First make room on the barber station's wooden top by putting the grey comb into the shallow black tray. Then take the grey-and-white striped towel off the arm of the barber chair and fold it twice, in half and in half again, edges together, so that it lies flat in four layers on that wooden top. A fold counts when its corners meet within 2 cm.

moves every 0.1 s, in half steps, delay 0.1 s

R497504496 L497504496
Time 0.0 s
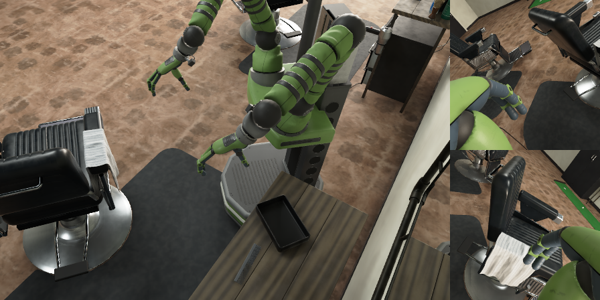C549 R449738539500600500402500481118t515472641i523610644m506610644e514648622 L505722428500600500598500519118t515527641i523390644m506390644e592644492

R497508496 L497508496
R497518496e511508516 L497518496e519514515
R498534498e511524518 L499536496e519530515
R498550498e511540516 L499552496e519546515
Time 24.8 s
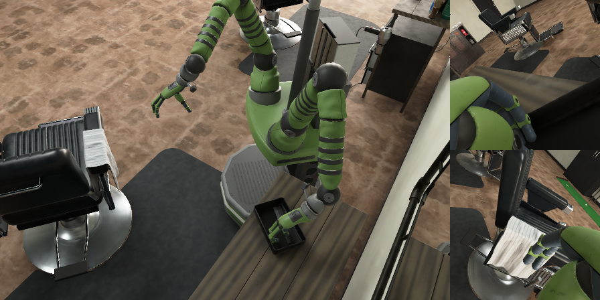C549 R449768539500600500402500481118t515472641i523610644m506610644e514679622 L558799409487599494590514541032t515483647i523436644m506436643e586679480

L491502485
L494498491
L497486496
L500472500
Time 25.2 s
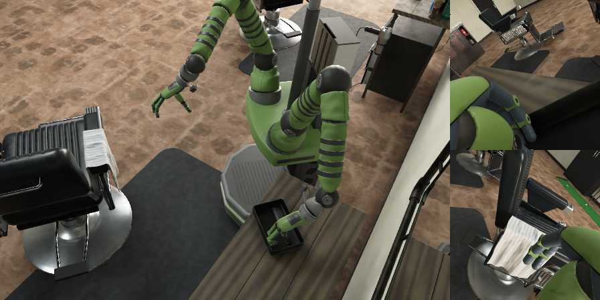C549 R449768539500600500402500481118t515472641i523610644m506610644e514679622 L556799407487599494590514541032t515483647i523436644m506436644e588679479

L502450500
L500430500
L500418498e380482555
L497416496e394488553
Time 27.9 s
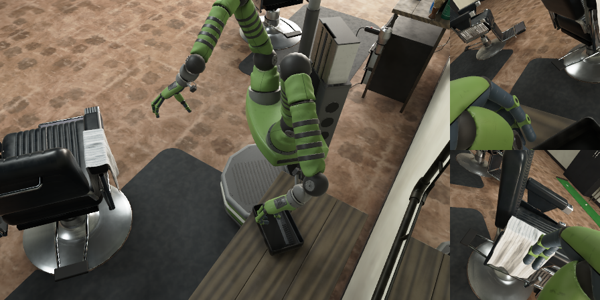C549 R449768539500600500402500481118t515472641i523610644m506610644e514678622 L547782419505599513598493520032t515483647i523436644m506436644e557676489

L473526533516526475500e469504507
L473524531516528473500e469504509
L475524531515528471500e473504509
L477522528515528467500e473504509
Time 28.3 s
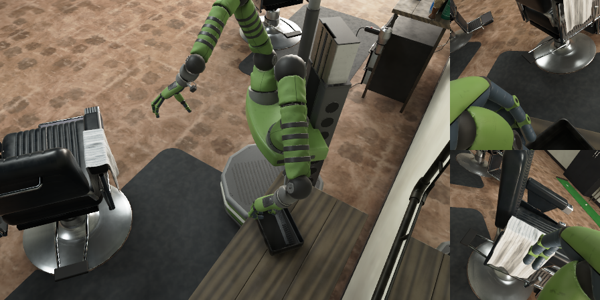C549 R449768539500600500402500481118t515472641i523610644m506610644e514678622 L544785425519596519598479505032t515483647i523436644m506436644e554677488

L478520524512530465500e477504508
L479518520510532464500e479504508
L480516516508532462500e483502509
L480512512503532461500e487502508
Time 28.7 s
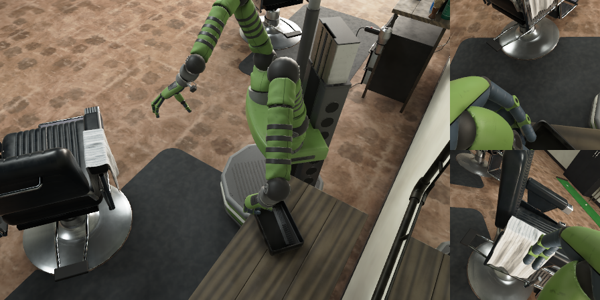C549 R449768539500600500402500481118t515472641i523610644m506610644e514678622 L542787430542588521591461486032t515483647i523436644m506436644e549679487

L477508506499534462500e491500508
L473506499495536460500e493500507
L468502491492536463500e495498505
L463502484486538464500e497498505
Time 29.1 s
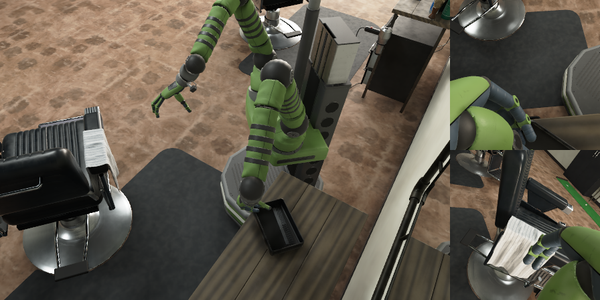C549 R449768539500600500402500481118t515472641i523610644m506610644e514678622 L540788432564576511575441469032t515483647i523436644m506435644e543681487

L451500476482540469500e501498504
L440500472477544472500e502500502
L427498466474546478500e504498501
L411498465471550485500e505496503
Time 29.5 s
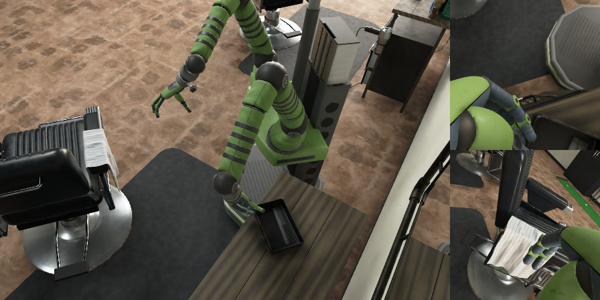C549 R449768539500600500402500481118t515472641i523610644m506610644e514678622 L533787428578561487552425460032t515483647i523436644m506435644e540683486

L397496465470554491500e505496503
L379494470469556497500e507496503
L366490477468558504500e507496503
L351486485467560510500e507496503
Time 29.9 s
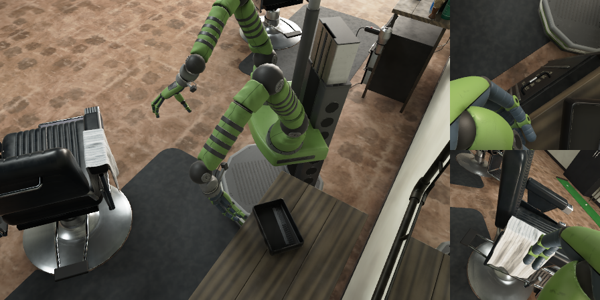C549 R449768539500600500402500481118t515472641i523610644m506610644e514678622 L517785421573550454534414461032t515483647i523436644m506436644e537685486

L341482497468560514500e507496503
L335478510469556518500e506496501
L338478526473550521500e504498499
L347482543477542522500e502500498
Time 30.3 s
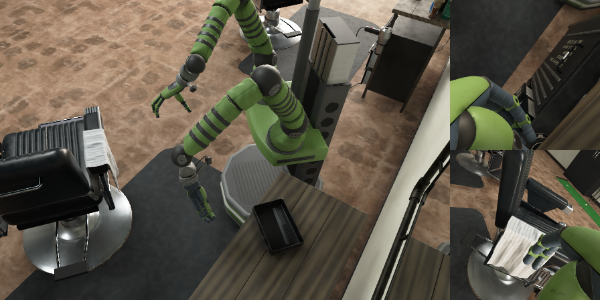C549 R449768539500600500402500481118t515472641i523610644m506610644e514678622 L489781418548542423528409468032t515483647i523436644m506435644e535686485

L364492556484532525500e499504494
L381504565488520526500e496508489
L403514570495508527500e495510485
L420524575501500528500e493514481
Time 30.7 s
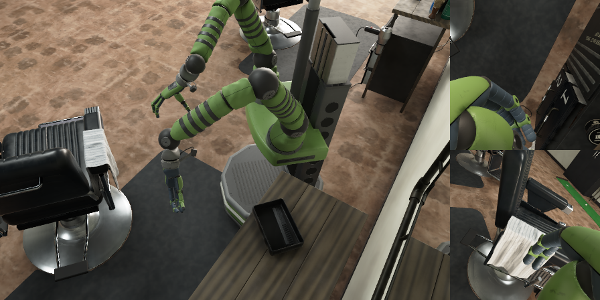C549 R449768539500600500402500481118t515472641i523610644m506610644e514678622 L461778428524538411536411472032t515483647i523436644m506435644e532689483

L432530577507492529500e494516477
L442532577511488529500e494518475
L448528576513484530500e495518472
L450524576515482530500e497518472
